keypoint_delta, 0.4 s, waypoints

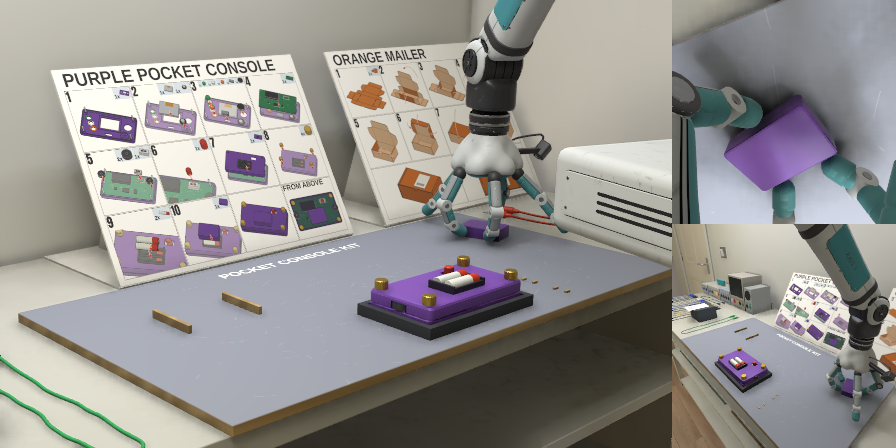R 230 402 1551, 0 100 0, -50 0 -87, 58, tips 0 -37 139, 113 -37 129, 21 30 139, -22 30 139, -109 -35 133. Base. Camera 424, 1 25 97, 100 -2 0

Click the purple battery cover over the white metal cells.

R500504500498500497502500505t500504496i501500500m499498496r502498496l495499496 B500500500
